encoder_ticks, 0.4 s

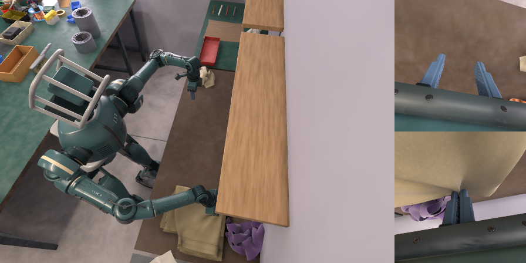R joints 82 5 -97 49 -114 50 40, 698 -12 835, 56 15 -81, -25 97 0, 2. L joints 136 96 -112 115 96 -113 36, 311 457 1002, 1 0 -100, -26 97 0, 50. Torso joints 328. Base. Camera 681 -281 1929, -23 48 -85, 90 43 0
2986,2105,945,2610,757,2615,2506,2,3598,3135,771,3357,3144,761,2462,50,328,0,0,2048

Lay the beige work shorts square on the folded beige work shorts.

2983,2098,946,2604,759,2614,2505,4,3598,3135,770,3356,3144,762,2462,50,328,0,0,2048
